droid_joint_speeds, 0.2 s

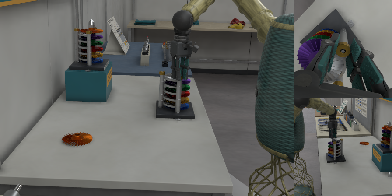R joints 141 49 48 135 -67 -70 116, 505 -180 193, 0 0 -100, 72 70 0, 25. Torso joints 564. Base. Camera 365 1388 579, 17 -94 -30, -98 -19 3

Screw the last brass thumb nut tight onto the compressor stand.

[0.01, -0.01, -0.01, 0.00, -0.01, 0.01, 0.04, 0.64, 0.000, 0.000, 0.000, 0.00]
